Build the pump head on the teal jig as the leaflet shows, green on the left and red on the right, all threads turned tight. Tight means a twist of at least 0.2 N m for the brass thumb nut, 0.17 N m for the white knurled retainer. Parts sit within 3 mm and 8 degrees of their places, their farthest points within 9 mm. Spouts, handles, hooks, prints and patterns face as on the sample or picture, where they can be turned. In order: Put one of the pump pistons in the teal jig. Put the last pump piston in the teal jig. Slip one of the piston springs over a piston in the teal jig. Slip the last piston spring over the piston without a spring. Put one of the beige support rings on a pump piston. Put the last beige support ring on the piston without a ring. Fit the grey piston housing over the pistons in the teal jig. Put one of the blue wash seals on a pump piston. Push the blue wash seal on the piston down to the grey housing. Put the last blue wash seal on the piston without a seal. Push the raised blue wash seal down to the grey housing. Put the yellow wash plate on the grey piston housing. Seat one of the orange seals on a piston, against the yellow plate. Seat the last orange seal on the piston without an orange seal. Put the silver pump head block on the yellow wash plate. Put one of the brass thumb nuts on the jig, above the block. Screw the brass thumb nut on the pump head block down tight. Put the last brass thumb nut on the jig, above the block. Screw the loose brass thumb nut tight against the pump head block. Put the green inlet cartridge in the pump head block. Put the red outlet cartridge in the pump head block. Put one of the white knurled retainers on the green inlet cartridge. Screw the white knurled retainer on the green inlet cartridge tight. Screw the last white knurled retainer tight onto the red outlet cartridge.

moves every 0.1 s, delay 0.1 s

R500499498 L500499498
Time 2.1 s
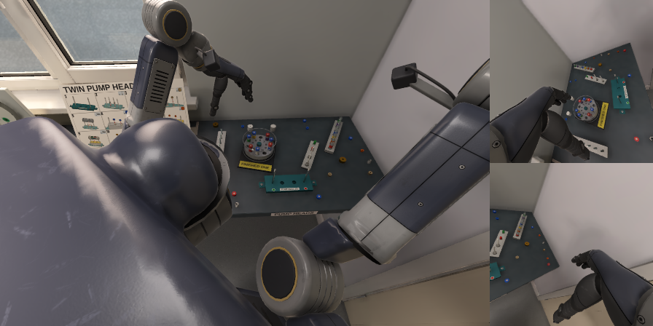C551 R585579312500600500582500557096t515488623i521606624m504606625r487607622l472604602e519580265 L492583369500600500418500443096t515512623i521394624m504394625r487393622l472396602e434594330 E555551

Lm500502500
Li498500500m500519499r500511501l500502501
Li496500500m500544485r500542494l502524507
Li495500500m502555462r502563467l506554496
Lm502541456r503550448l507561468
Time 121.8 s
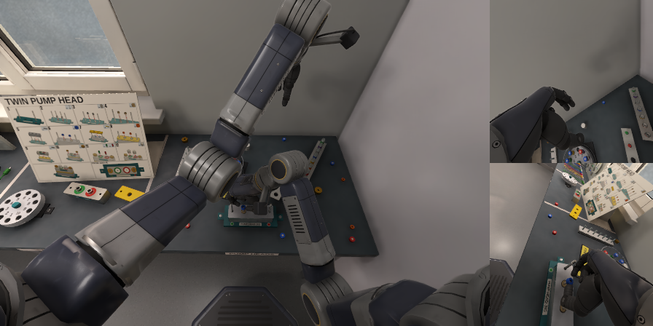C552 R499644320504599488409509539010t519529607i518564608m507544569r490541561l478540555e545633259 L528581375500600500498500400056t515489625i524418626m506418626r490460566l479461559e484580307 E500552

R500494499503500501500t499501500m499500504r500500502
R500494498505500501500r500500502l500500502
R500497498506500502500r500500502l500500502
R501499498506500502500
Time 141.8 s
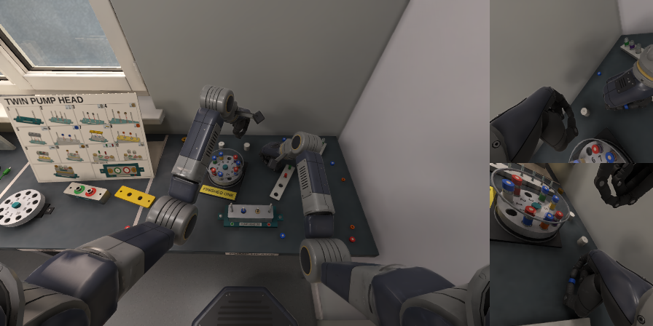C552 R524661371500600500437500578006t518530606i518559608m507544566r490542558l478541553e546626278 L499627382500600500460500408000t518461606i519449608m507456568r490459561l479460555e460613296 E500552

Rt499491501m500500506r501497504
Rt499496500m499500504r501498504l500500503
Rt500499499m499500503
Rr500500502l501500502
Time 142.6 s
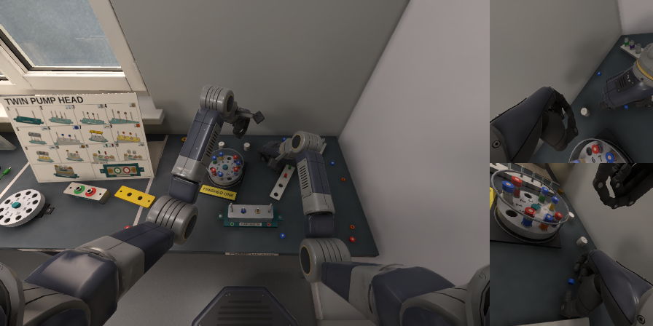C552 R524659371500600500437500578025t517519606i516574608m506544574r490540566l479539559e546626278 L499627382500600500460500408000t518461606i519449608m507456568r490459561l479460555e460613296 E500552

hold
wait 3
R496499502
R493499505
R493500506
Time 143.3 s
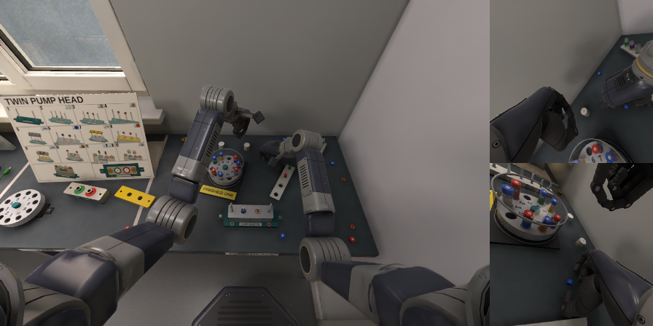C552 R524659372500600500437500578025t517519606i516574608m506544574r490540566l479539559e545626279 L498627382500600500460500408000t518461606i519449608m507456568r490459561l479460555e460613296 E500552

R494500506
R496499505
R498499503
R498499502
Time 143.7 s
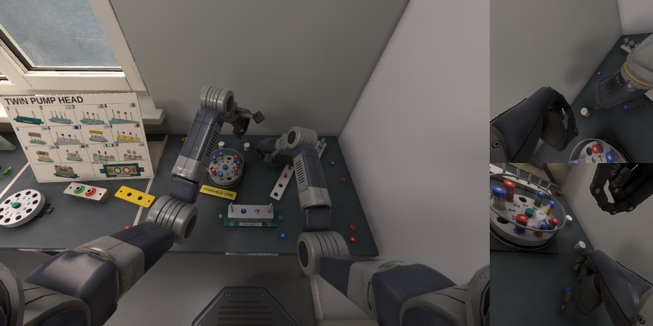C552 R521659375500600500437500578025t517519606i516575608m506544574r490540566l479539559e545624282 L499627382500600500460500408000t518461606i519449608m507456568r490459561l479460555e460613296 E500552

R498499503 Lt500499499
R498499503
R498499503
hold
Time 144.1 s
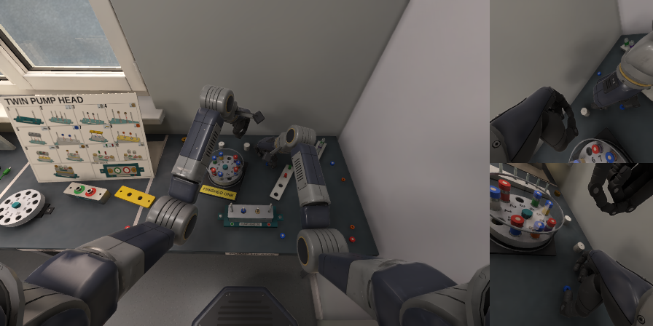C552 R520659376500600500437500578025t517519606i516575608m506544574r490540566l479539559e544623283 L499627382500600500460500408000t517461606i519449608m507456568r490459561l479460555e460613296 E500552

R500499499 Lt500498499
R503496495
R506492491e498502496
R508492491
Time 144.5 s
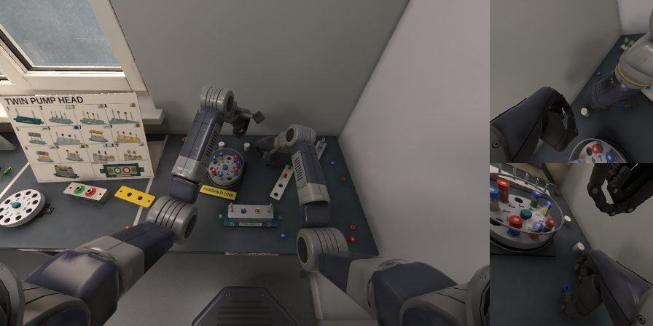C552 R521658376500600500437500578025t517519606i516575608m506544574r490540566l479539559e544623283 L499627382500600500460500408000t517461606i519449608m507456568r490459561l479460555e460613296 E500552

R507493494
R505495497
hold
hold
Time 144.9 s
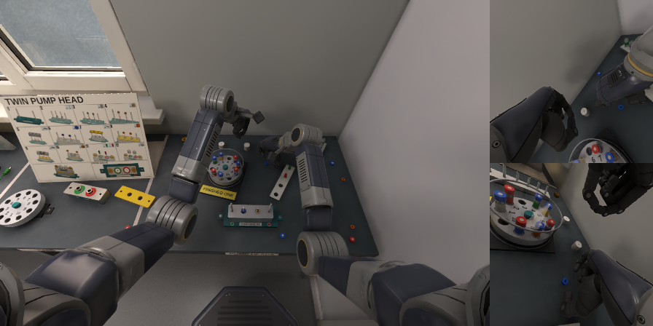C552 R524655374500600500438500578025t517519606i516575608m506544574r490540566l479539559e544624281 L499627382500600500460500408000t517461606i519449608m507456568r490459561l479460555e460613296 E500552

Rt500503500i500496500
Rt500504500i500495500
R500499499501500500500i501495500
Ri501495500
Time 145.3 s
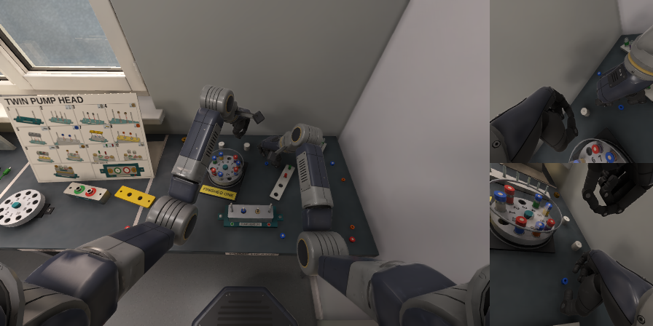C552 R524655374500600500437500578019t517523606i517570608m506544574r490540566l479539559e544624281 L499627382500600500460500408000t517461606i519449608m507456568r490459561l479460555e460613296 E500552

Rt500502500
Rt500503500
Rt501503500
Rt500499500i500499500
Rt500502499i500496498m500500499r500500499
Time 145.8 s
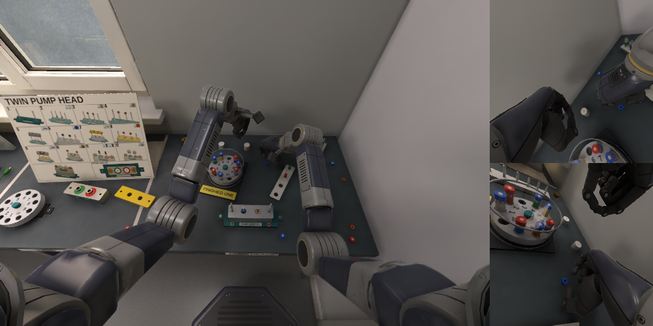C552 R524655374500600500437500578014t517525606i518565607m506543574r490540566l479539559e544625281 L499627382500600500460500408000t517461606i519449608m507456568r490459561l479460555e460613296 E500552

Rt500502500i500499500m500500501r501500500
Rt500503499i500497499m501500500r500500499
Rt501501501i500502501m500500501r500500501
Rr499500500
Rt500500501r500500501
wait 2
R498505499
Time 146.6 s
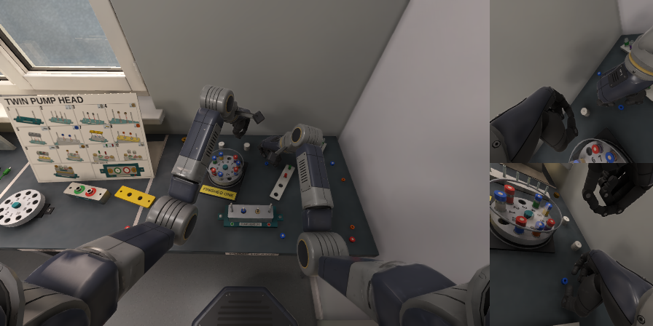C552 R524655374500600500437500578012t518528607i518566608m506543574r490540567l479539559e544625281 L499627382500600500460500408000t517461606i519449608m507456568r490459561l479460555e460613296 E500552

R496510498499500500500r500500499
R497512498
R499511499
R500507499
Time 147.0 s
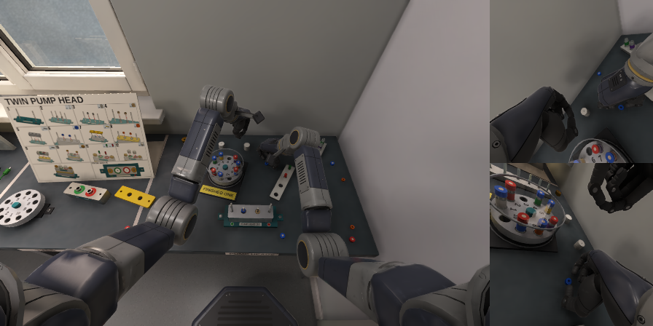C552 R523659374500600499437501578012t517528607i518566608m506543574r490540566l479539559e544625280 L499627382500600500460500408000t517461606i519449608m507456568r490459561l479460555e460613296 E500552

Lt500497499i500502498
hold
Rt500504500i500496500 Lt501498499
Rt500505500i500495500
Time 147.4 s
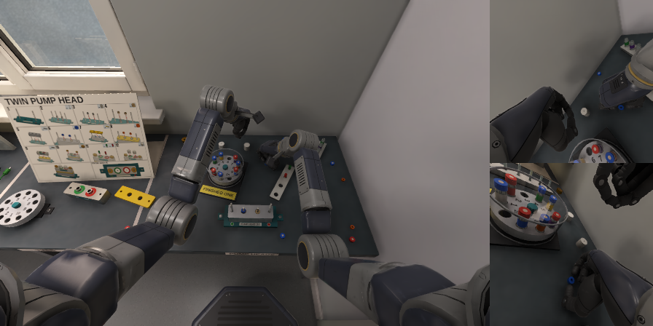C552 R523661374500600499437500578012t517528607i518566608m506543574r490540566l479539559e544625280 L499627382500600500460500408000t517460606i519449608m507456568r490459561l479460555e460613296 E500552

Ri500495500
Ri500495500
Ri500495500
Rt500501500i501495500
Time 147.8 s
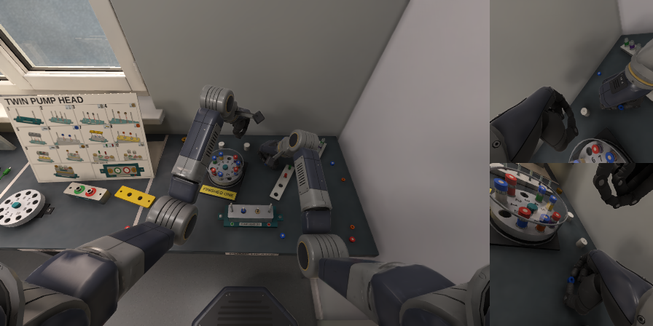C552 R523661374500600499437500578004t517533607i518560608m506543574r490540566l479539559e544625280 L499627382500600500460500408000t518460606i519449607m507456568r490459561l479460555e460613296 E500552

Rt500498499i500499499
Rt501501498i501498498m500500498r500500499l500500499 Li501501499
Rt501502498m500500497r500500497l501500497 Lt500499499
Rt500504499i500497499m500500497
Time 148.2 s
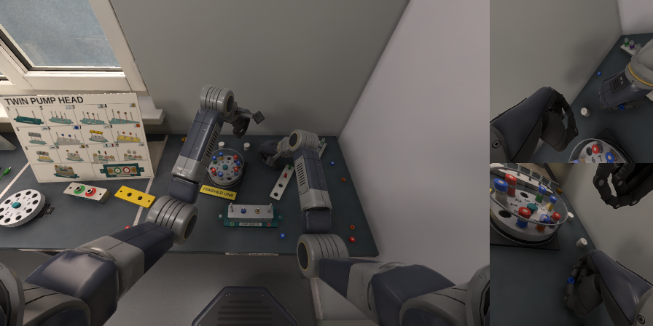C552 R523661374500600499437500578003t518533606i519558607m506543573r490540565l479539558e544625280 L499627382500600500460500408000t518460606i520449607m507456568r490459561l479460555e460613296 E500552

Rm500500497r500500497l501501497 Li500502499
Rm500500497r500500497l500500498
Rt500503499i500496499m500500497l500501498
R500498499i501496499m500500497r500501497l500501498 L500498499
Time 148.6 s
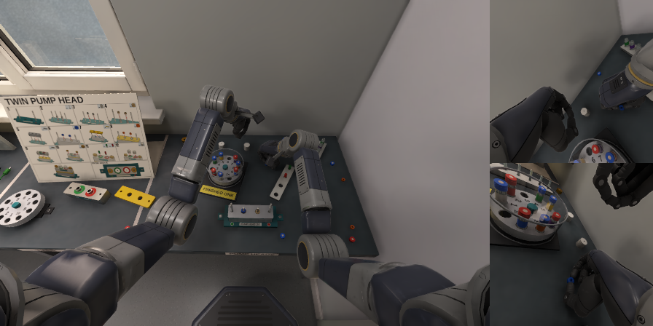C552 R523661374500600500437500578002t517534606i518558608m506543569r490540561l479539555e544625280 L499627382500600500460500408000t518461605i520449607m507456568r490459561l479460555e460613296 E500552

R500491499m500500497 L500491499t500502500i500497500m500501502r500500501l500500501
R499483499 L500483499t500507501i499490500m500501504r500500502l500500502
R499474500 L500473499t500511502i498485501m500500506l500500503
R500469499m500501499r500501499 L499466499t500510502r500500502
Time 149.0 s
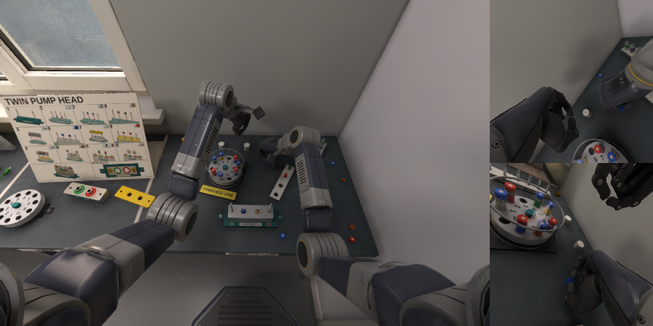C552 R523654374500600500437500578002t517534606i519557608m506543566r490541559l479540553e544624281 L499620382500600500460500408004t518467606i519440607m507457572r490459563l479460557e460610298 E500552

R500467499 L499460499i499494500r500500502l500500502
R500469499 L500458499t500502499r500500502
R500476499 L500461499t500500499
R500484499 L500467499r500501501l500501501
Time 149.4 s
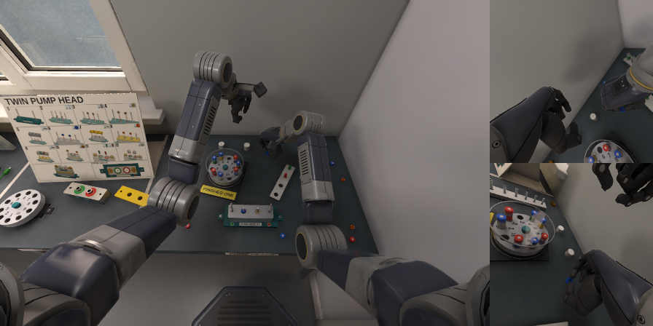C552 R523642374500600500438500578002t517534606i519557608m506544565r490542559l479540553e543622285 L498603382500600501460500408012t518472607i518434608m507456574r490459565l478460559e462602305 E500552

R500492499 L500476499r500501501
L500485499
R500499499 L500493498l501500500
L500497498
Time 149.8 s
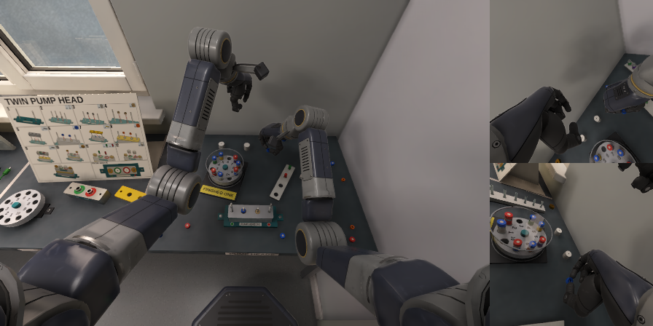C552 R523640374500600500437500578002t517534606i519557608m506544565r490542559l479540553e543621286 L498596382500600500460500408012t518472606i518434608m507456574r490460566l478461560e463598307 E500552

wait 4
L499500499
hold
hold
hold
B497502500
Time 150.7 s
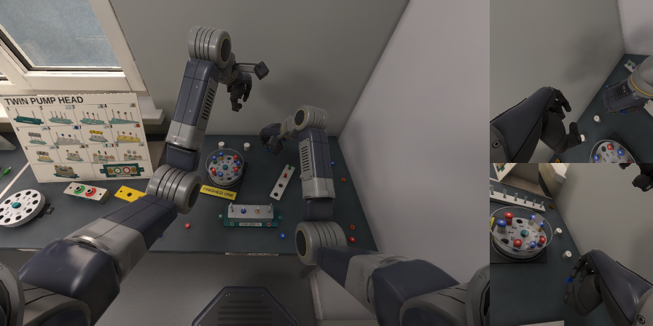C552 R523640374500600499437500578002t517534606i519557608m506544565r490542559l479540553e543621286 L498596382500600500460500408012t518472606i518434608m507456574r490460566l479461560e463597307 E500552

B487506500
L499499498 B474513500
B462519500
B453523499
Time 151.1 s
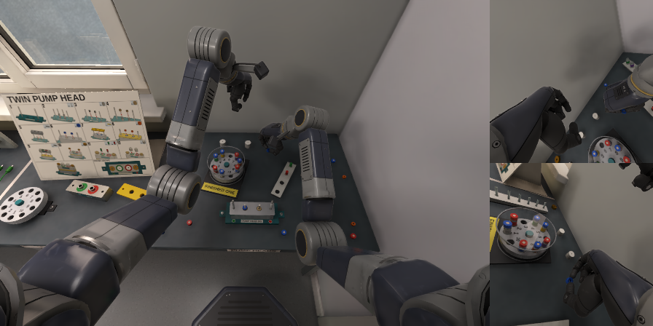C553 R522641372500600499437501578002t517534606i519557608m506544565r490542559l479540553e542621283 L498597381499600500460499408012t518472606i518434608m507456574r490460566l479461560e462597305 E500552

B448525499
B448526500
B452524500
B459520499
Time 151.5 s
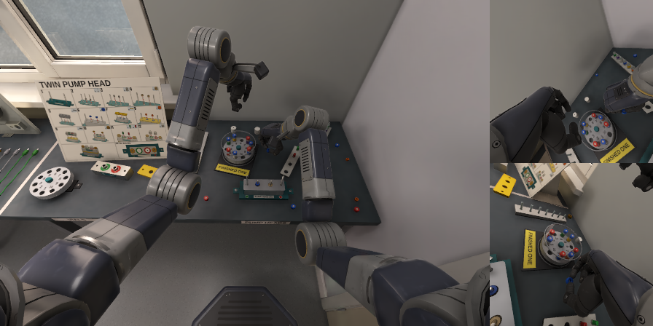C552 R523639374500600500437500578002t517534606i519557608m506544565r490542559l479540553e542621284 L498596382500600501460500408012t518472606i518434608m507456574r490460566l479461560e462598306 E500552

B470515499
B482509500
hold
hold
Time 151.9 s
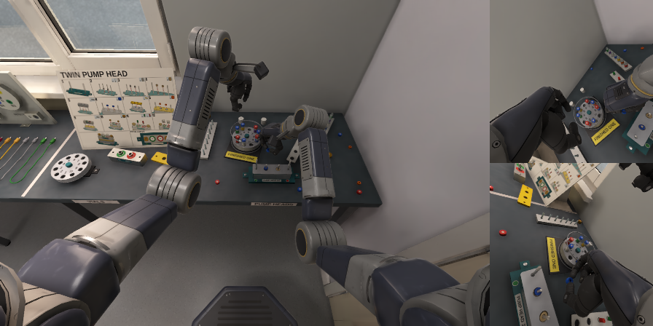C552 R523639375500600500438500578002t517534606i519557608m506544565r490542559l479540553e544621288 L499596383500600501460501409012t518472606i518434608m507456574r490460566l479461560e464597309 E500552

hold
hold
hold
hold
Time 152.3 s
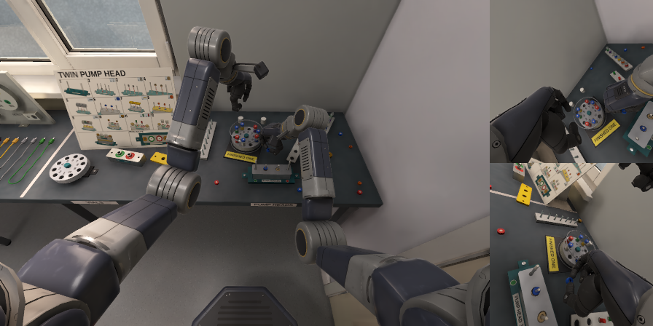C552 R523640373500600499438501578002t517534606i519557608m506544565r490542559l479540553e543621285 L498597382500600500460500408012t518472606i518434608m507456574r490460566l479461560e462597307 E500552

hold
hold
Rt501503499i500496497
hold
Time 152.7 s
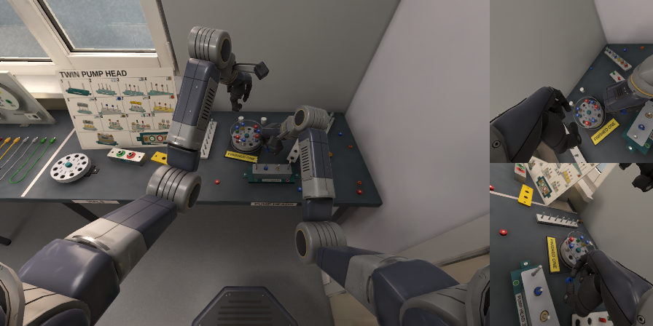C552 R523640374500600499437501578002t517534606i519557608m506544565r490542559l479540553e543621286 L498596382500600500460500408012t518472606i518434608m507456574r490460566l479461560e463597307 E500552

R501498496500499500500
R504495491500496500500
R509493485500493500500
R514490479500490500500
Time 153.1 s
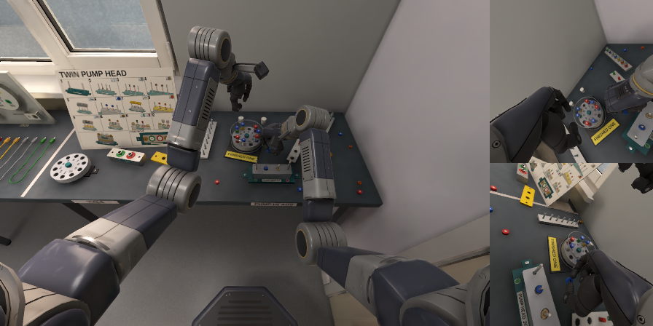C552 R524639371500600499434501575003t518533607i519557607m506544565r490542559l479540553e545622285 L498596382500600500460500408012t518472606i518434608m507456574r490460566l479461560e463598307 E500552

R515491476500489500500
R514498477500489500500
R510506482500491500500
R506511490
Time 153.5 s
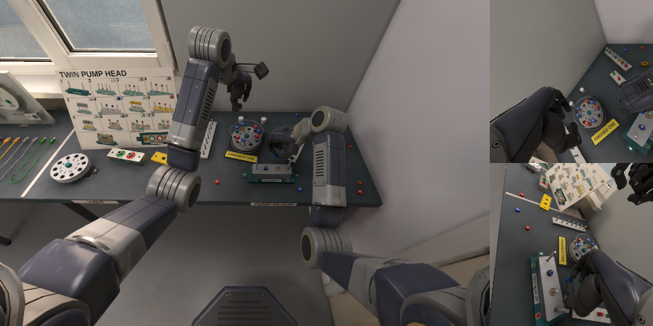C552 R530637362500600500423500564003t518533607i519557607m506544565r490542559l479540553e547624282 L498596382500600500460500408012t518472606i518434608m507456574r490460566l479461560e463598307 E500552

R502511496500499500500
hold
hold
hold
